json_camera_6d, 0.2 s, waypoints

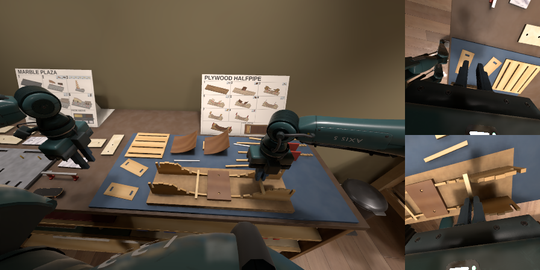R 188 136 484, 0 75 66, 100 3 -4, 7. L -361 84 465, 0 75 66, 6 -66 75, 18. Base. Head 15 41. Camera 1384, 0 -75 -66
{"right": {"position": [0.188, 0.136, 0.484], "rotation": [0.052, -0.659, 0.750, 0.999, 0.032, -0.041], "gripper": 0.007}, "left": {"position": [-0.361, 0.084, 0.465], "rotation": [-0.998, -0.039, 0.050, 0.064, -0.658, 0.750], "gripper": 0.018}, "base": [0.000, 0.000, 0.000], "head": [0.255, 0.724]}

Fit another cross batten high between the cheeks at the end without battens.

{"right": {"position": [0.189, 0.138, 0.486], "rotation": [0.061, -0.666, 0.744, 0.998, 0.039, -0.047], "gripper": 0.000}, "left": {"position": [-0.360, 0.084, 0.465], "rotation": [-0.998, -0.040, 0.050, 0.064, -0.658, 0.750], "gripper": 0.018}, "base": [0.000, 0.000, 0.000], "head": [0.255, 0.724]}
